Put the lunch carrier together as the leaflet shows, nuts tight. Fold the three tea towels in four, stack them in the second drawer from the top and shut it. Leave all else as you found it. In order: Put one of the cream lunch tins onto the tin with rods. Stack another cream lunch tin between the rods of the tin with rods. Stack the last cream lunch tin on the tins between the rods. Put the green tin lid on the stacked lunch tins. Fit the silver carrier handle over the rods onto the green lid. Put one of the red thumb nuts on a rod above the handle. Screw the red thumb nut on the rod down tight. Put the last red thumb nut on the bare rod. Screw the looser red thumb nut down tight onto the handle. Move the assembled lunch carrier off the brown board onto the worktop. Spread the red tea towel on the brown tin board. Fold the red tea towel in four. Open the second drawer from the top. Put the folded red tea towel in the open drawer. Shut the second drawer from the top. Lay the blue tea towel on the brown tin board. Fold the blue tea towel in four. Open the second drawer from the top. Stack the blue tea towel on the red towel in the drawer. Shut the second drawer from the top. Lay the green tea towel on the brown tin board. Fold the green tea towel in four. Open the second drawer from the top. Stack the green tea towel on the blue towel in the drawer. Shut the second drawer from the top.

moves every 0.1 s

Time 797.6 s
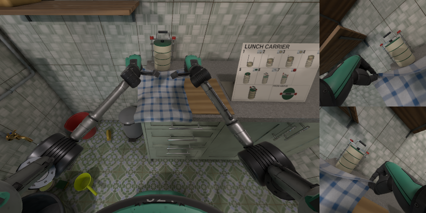C547 R534581402500573568500432573000t516540623i517554624m507545563r490543556l478542551e571586278 L467581402494573568506569427000t516460625i517446626m506455562r490457556l478458551e424582283 E500545

R500497474503500500500 L500498474503500500500
R499499474503500500500 L499498473503500500500
R500501474503500500500 L499500473503499500500
R501501473503500500500e509510478 L500501474503499500500
R500502474503500500500e508509477 L500502474503500500500
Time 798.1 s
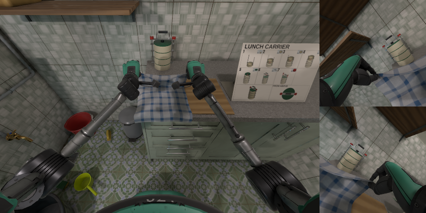C547 R534580388500569573500427569000t516540623i517554624m507545563r490543556l478542551e575592266 L467580388493569573506573432000t516460625i517446626m506455562r490457556l478458551e418588273 E500545

R500503474503500500500e506509476 L500503474503500500500
R500504474503500500500e504509475 L499504474503500500500
R500506474503500500500e503509474 L499506474503500501500
R500507475504500500500e501509472 L499507475504500501500
R500508475505500500500e499508470 L500509475504500500500
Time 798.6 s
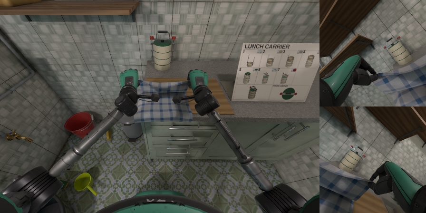C547 R534582375500565576500424565000t516540623i517554624m507545563r490543556l478542551e577597252 L467582375493564576505577436000t516460625i517446626m506455562r490457556l478458551e413592262 E500545

R500510475505500500500e497508469 L500510475504500500500
R500512476505500500500e494507468 L500511476505500500500
R500514477505500500500e491507467 L500514477505500501500
R500514478505500500500e487506466 L500515478505499501500
R500515479505501500500e482505465 L500516479505499500500
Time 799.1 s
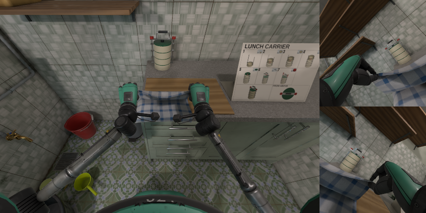C547 R534589361500557582499418557000t516540623i517554624m507545563r490543556l478542551e574601234 L467589361493557582505582443000t516460625i517446626m506455562r490457556l478458551e410595249 E500545

R500516479505501501500e479503465 L499516479505499500500
R500517479505500500500e481501467 L499516479505500500500
R500517479505500500500e487499471 L499516480505500500500
R500515482504500500500e493497477 L500514482504500501500
R500512485504500500500 L500512485504500501500
